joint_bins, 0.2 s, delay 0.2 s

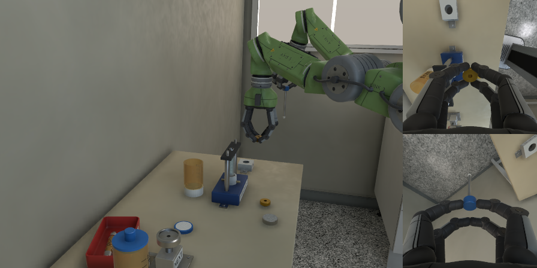R joints 25 -7 76 57 130 134 40, 536 -414 250, 31 -15 -94, 43 90 0, 17, tips 18 -16 131, 18 17 131, -18 5 130, -18 -6 130. L joints -32 0 86 17 46 -130 88, 486 -53 168, 0 1 -100, -99 -16 0, 1, tips 19 9 145, 18 -8 146, -18 -9 145, -18 9 146. Torso joints 826. Base. Camera 119 941 519, 47 -83 -31, -87 -49 0

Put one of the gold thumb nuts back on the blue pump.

128 126 133 124 129 126 129 5 128 128 128 128 128 128 128 128 128 128 128 128 136 149 108 126 127 130 190 0 128 128 128 128 128 128 128 128 128 128 128 128 127 128 128 128
